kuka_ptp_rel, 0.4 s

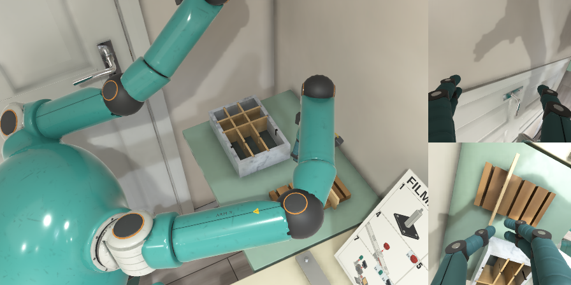R joints 119 73 -73 83 -79 96 33, 590 -272 106, -2 4 -100, -100 -9 2, 14, tips 0 -16 145, 12 15 147, -12 15 146. L joints 164 -19 93 43 38 113 -128, 529 103 440, 13 81 -57, -20 -54 -82, 126, tips 0 75 145, 12 -74 147, -12 -74 147. Torso joints 308. Base. Camera -13 -714 1047, 38 53 -76, 73 -67 -11

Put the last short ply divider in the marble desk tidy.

R: PTP_REL {A1 -2.70, A2 9.09, A3 -1.32, A4 1.96, A5 -0.94, A6 -1.86, A7 11.34}
L: PTP_REL {A1 -0.05, A2 -0.05, A3 0.01, A4 0.14, A5 0.00, A6 -0.09, A7 -0.03}
